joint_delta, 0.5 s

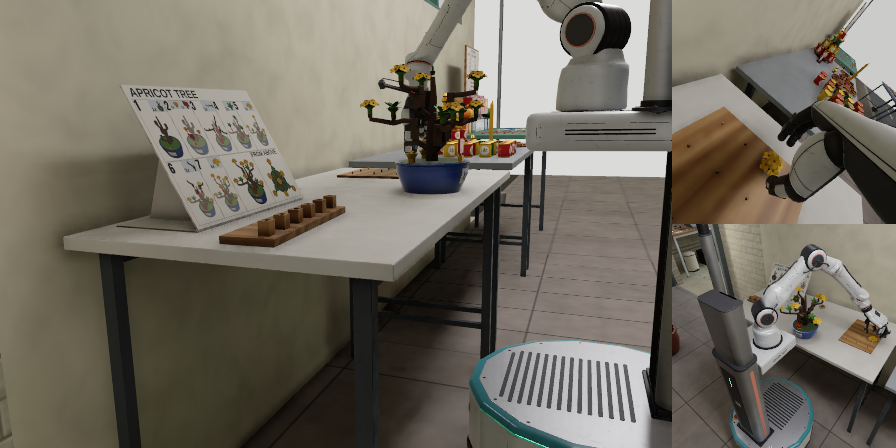R joints 32 41 95 -69 32 92, 613 -422 823, 6 2 -100, 20 -98 -1, 70, tips 21 21 177, 34 112 178, 9 113 178, -14 57 94, -30 55 85. Torso joints 526. Base. Camera 70 1471 945, 39 -90 -19, -92 -39 -2

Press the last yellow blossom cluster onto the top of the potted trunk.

R502537492452484561483t500509500i500490500m500491500r500500500l500501499 B500500500
